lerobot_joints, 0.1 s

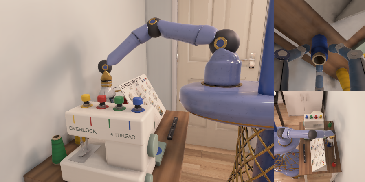R joints 21 68 39 78 -49 51 -68, 612 18 94, 0 -1 -100, -17 99 -1, 48, tips 0 -32 147, 28 16 147, -28 16 147. Torso joints 594. Base. Camera 161 794 414, 33 -92 -23, -94 -33 -4
{"j1.pos": 21.0, "j2.pos": 68.5, "j3.pos": 38.8, "j4.pos": 77.9, "j5.pos": -49.4, "j6.pos": 51.1, "j7.pos": -68.0, "grip.pos": 34, "thumb_x.pos": 0.0, "thumb_y.pos": -32.1, "thumb_z.pos": 146.8, "index_x.pos": 27.6, "index_y.pos": 16.2, "index_z.pos": 146.7, "middle_x.pos": -27.5, "middle_y.pos": 16.0, "middle_z.pos": 146.7, "t1.pos": 594.1, "forward.pos": 0.0, "left.pos": 0.0, "turn_left.pos": 0.0}

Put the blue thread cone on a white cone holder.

{"j1.pos": 20.9, "j2.pos": 68.5, "j3.pos": 38.8, "j4.pos": 78.0, "j5.pos": -49.4, "j6.pos": 51.0, "j7.pos": -67.9, "grip.pos": 30, "thumb_x.pos": 0.0, "thumb_y.pos": -29.1, "thumb_z.pos": 146.8, "index_x.pos": 24.6, "index_y.pos": 14.2, "index_z.pos": 146.7, "middle_x.pos": -24.6, "middle_y.pos": 14.0, "middle_z.pos": 146.7, "t1.pos": 594.0, "forward.pos": 0.0, "left.pos": 0.0, "turn_left.pos": 0.0}
